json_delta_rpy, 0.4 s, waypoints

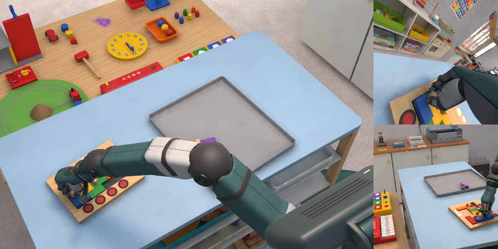R 690 271 52, 3 -2 -100, 93 36 2, 7, tips 15 35 124, 24 57 125, 7 57 125. Base. Camera -84 586 1277, 44 -47 -77, -73 -69 0

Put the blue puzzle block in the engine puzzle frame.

{"arm": {"position": {"x": 0.9, "y": 0.8, "z": -7.2}, "grip": 0.00, "thumb": {"thumb_x": 0.7, "thumb_y": 9.2, "thumb_z": -2.7}, "index": {"index_x": -1.2, "index_y": -5.5, "index_z": -1.9}, "middle": {"middle_x": -0.3, "middle_y": -4.7, "middle_z": -2.0}}, "base": {"forward": 0.1, "left": 0.0, "turn_left": 0.0}}
